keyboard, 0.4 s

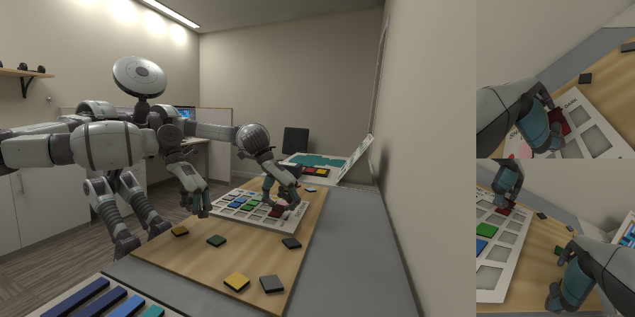R -129 316 676, -1 100 2, 68 2 -73, 26, tips 24 26 133, 25 90 135, 9 54 93. L 151 317 746, 0 100 0, -86 0 51, 19, tips 24 -30 133, 25 -85 136, 9 -55 79. Base. Camera 368, 1 19 98, 100 -3 0

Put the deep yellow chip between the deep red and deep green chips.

R> a30 f15 s32 k1 e4 l1 L> a29 f10 s32 q4 x15
